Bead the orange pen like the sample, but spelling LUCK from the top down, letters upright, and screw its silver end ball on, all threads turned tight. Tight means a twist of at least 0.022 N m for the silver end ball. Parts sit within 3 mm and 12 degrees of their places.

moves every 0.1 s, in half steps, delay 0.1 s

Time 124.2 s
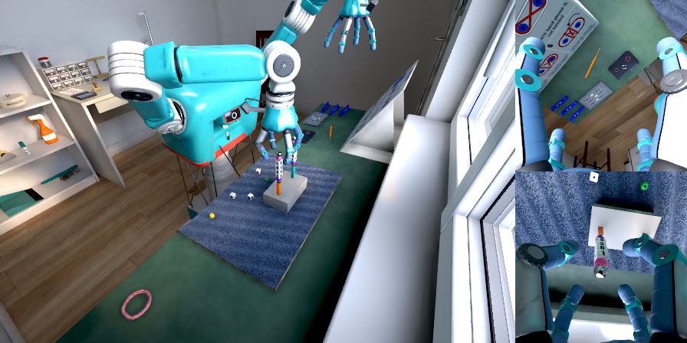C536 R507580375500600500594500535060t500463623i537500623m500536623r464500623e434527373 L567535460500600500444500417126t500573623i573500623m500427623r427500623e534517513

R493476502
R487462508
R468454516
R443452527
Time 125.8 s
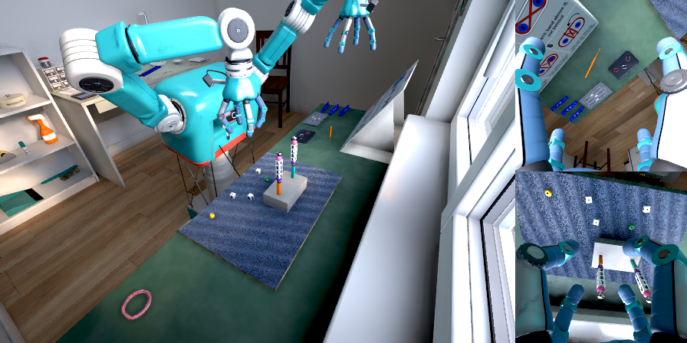C536 R486566385500600500594500535060t500463623i537500623m500536623r464500623e414522375 L567535460500600500444500417126t500573623i573500623m500427623r427500623e534517513

hold
hold
hold
hold
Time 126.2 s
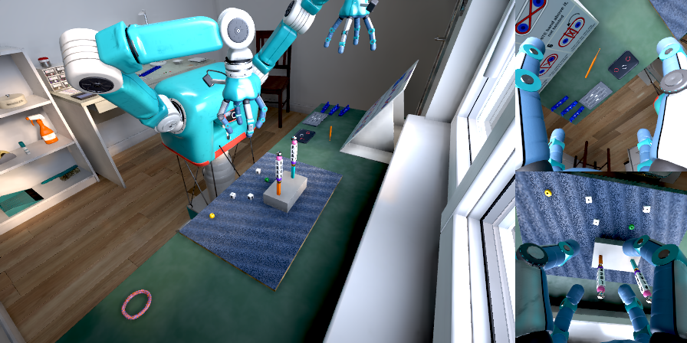C536 R486566385500600500594500535060t500463623i537500623m500536623r464500623e414522375 L567535460500600500444500417126t500573623i573500623m500427623r427500623e534517513

done
